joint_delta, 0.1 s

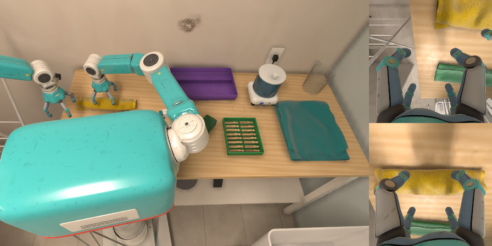R joints 89 11 -92 59 -86 71 31, 510 15 78, 7 -1 -100, -83 -56 -5, 104, tips 0 -59 123, 58 0 123, 0 58 123, -59 0 123. L joints 107 49 -119 107 -74 51 11, 429 194 125, 0 0 -100, 57 -82 0, 100, tips 0 57 123, 56 0 123, 0 -56 123, -56 0 123. Torso joints 555. Base. Camera -298 -141 992, 53 -18 -83, -21 -97 7

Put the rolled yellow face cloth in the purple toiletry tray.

R474472493447498489478502t500499500i501500500m500501500r499500500 Lt500500500i500500500m500500500r500500500 B500500500
